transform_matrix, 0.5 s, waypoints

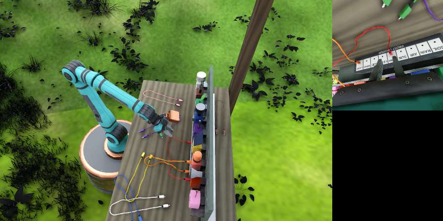R 512 -86 940, 71 -2 -71, 3 100 1, 28. Base. Camera 662 -924 2198, -14 62 -77, 97 23 2
matrix: -0.706 0.034 0.707 0.512 0.028 0.999 -0.021 -0.086 -0.707 0.005 -0.707 0.940; gripper: 0.028
base: 0.000 0.000 0.000

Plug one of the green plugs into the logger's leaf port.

matrix: -0.678 0.502 0.537 0.442 0.396 0.865 -0.308 -0.070 -0.619 0.004 -0.785 0.966
